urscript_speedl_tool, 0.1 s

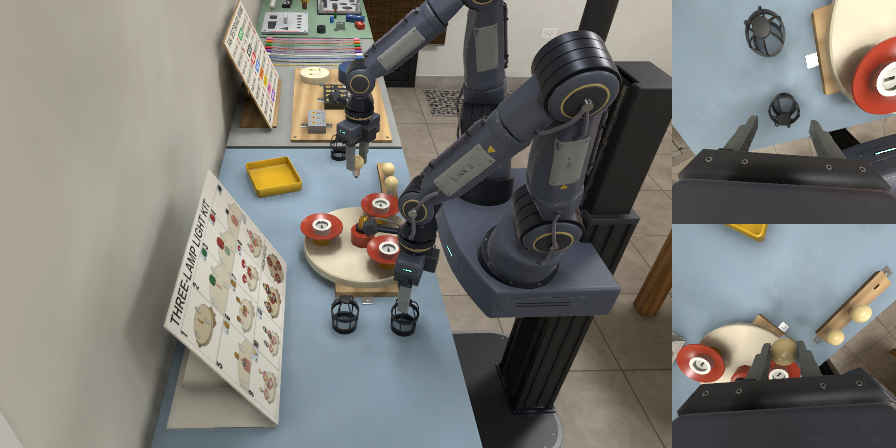R 68 699 1159, 1 100 1, 68 -1 74, 35. L 160 751 755, 0 100 0, 33 0 94, 74. Base. Camera 854, 1 61 79, 100 -2 0

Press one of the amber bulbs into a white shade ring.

speedl(in_tool([-0.043, -0.226, -0.002, 0.00, 0.01, -0.71]), a=5) # right
rq_move(196) # right
speedl(in_tool([0.000, 0.000, 0.000, 0.00, 0.00, 0.00]), a=5) # left
rq_move(83) # left
set_base([0.000, 0.000, 0.00])
